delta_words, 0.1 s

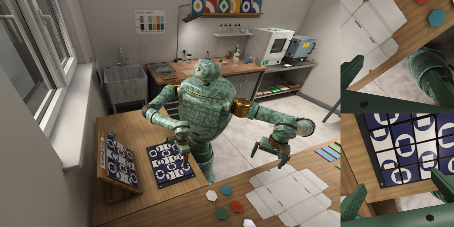R 72 711 560, 0 100 -1, -34 0 94, 110. L 481 618 468, 0 100 0, -86 0 51, 110. Base. Camera 847, 1 59 81, 100 -2 0

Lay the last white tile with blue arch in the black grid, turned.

done
